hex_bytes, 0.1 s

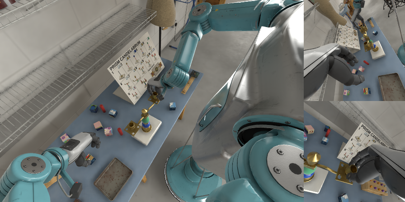R 0 623 461, 0 100 -1, -67 0 74, 20, tips 14 29 125, 24 64 126, 7 64 125. L -214 512 140, 0 100 0, -21 0 -98, 40, tips 15 -19 124, 24 -74 126, 6 -74 125. Base. Camera 875, -2 83 56, 100 3 0

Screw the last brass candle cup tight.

8008008007F880AA64F17800800800800800800800800800800800800800800800953800800800800800800800800800800800800
